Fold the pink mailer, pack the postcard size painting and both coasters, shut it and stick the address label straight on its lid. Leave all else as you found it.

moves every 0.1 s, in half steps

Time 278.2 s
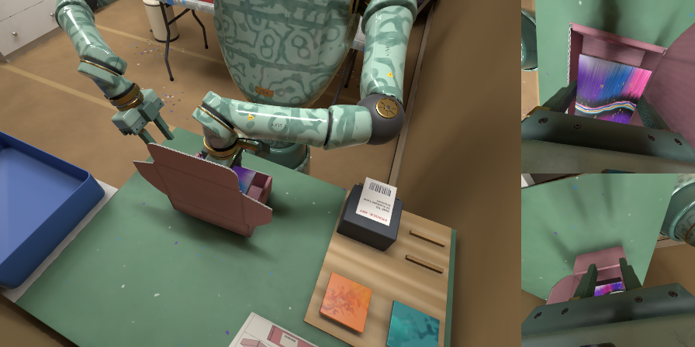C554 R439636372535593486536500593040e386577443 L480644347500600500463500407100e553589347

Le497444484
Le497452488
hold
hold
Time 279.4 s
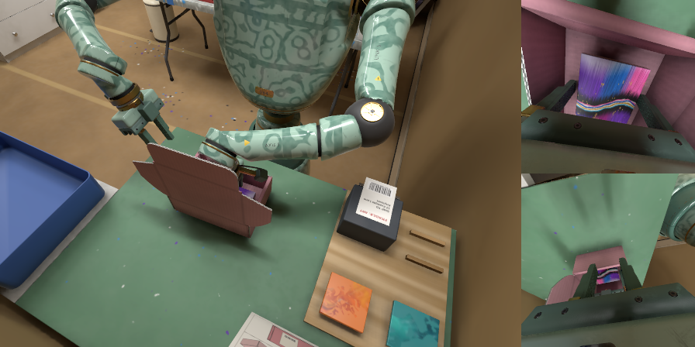C554 R439636372535593486536500593040e386577443 L480665346501600500463500407110e550593349

hold
hold
hold
hold
L500464502500500500503
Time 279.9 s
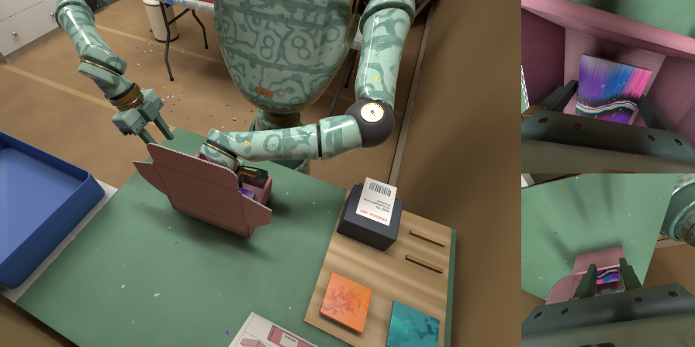C554 R439636372535593486536500593040e386577443 L480665346500600500463500407107e550593349

L500426504
L502394504
L510384503
L539406491
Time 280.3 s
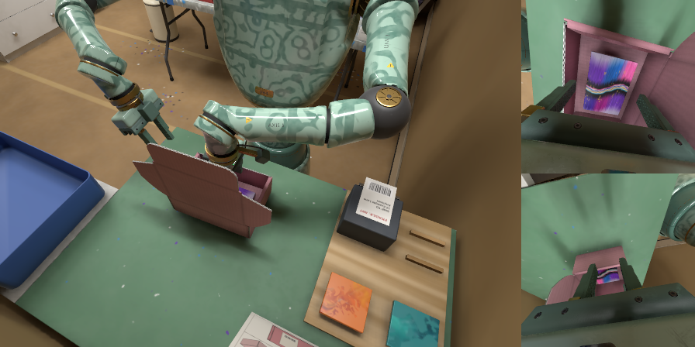C554 R439636372535593486536500593040e386577443 L481645347500600499464499407110e553581345

L572440480502502500500
L603468471
L620488467
L628496463500502498500
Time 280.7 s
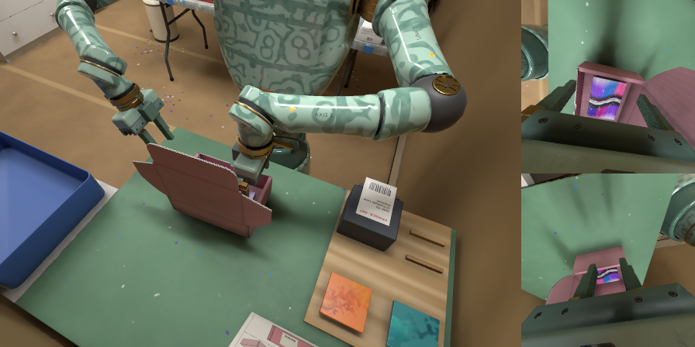C554 R439636372535593486536500593040e386577443 L500637341499600500463500407110e573576342

L628496463
L625496453
L616500440500502498500
L596504418
